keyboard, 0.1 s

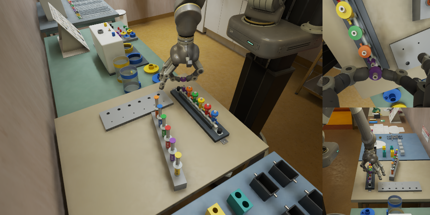R 77 490 660, -1 100 -1, -100 -1 -4, 21, tips 0 -25 157, 30 94 176, 0 20 159, -30 94 176. Base. Camera 599, -3 70 71, 100 4 0

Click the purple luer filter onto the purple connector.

> d1 f6 x15
